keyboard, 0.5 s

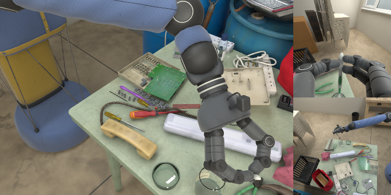R 198 476 236, 35 54 -76, -92 2 -40, 4, tips 0 -16 159, 15 10 160, -15 11 160. Camera 754, -1 72 69, 100 1 0

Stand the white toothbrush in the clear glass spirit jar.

> a10 f52 w28 k8 q1 l4 x4
